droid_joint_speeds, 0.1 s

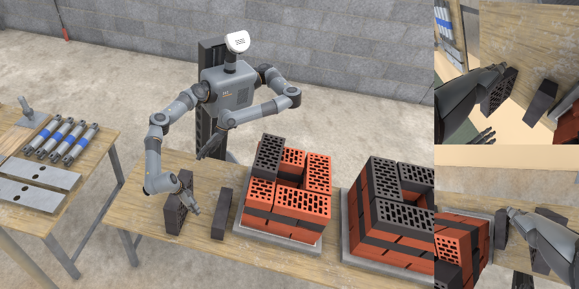R joints 60 81 -65 47 -49 97 -125, 563 -423 353, -15 93 -34, 23 -30 -93, 29, tips 58 103 74, 33 143 97, 6 153 101, -22 144 97. L joints 100 17 -81 99 -108 55 132, 364 -235 282, 77 -18 -61, 58 60 55, 28, tips 58 -103 74, 33 -143 96, 6 -153 101, -22 -144 97. Torso joints 558. Base. Camera 1239 -780 1455, -59 36 -72, 48 87 5

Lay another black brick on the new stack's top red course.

[-0.06, 0.11, 0.03, 0.14, 0.04, -0.03, 0.01, 0.70, 0.000, 0.000, 0.000, 0.000, 0.000, 0.000, 0.000, 0.000, 0.000, 0.000, 0.000, 0.000, 0.04, -0.02, 0.02, 0.04, -0.02, 0.03, 0.07, 0.70, 0.000, 0.000, 0.000, 0.000, 0.000, 0.000, 0.000, 0.000, 0.000, 0.000, 0.000, 0.000, 0.000, 0.158, -0.003, -0.46]
